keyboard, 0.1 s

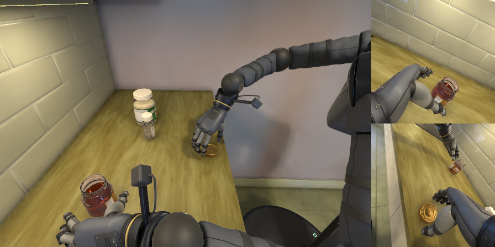R 92 419 467, 0 100 0, -71 0 -71, 81, tips 15 -1 124, 21 95 126, 4 95 125, -13 95 122, -27 94 108. L -186 367 211, -42 52 74, 87 0 49, 96, tips 15 10 124, 21 -104 125, 4 -104 125, -13 -105 122, -28 -103 103. Camera 450, 0 57 82, 100 -1 0

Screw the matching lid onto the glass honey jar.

R> f3 w1 L> a5 f7 w9
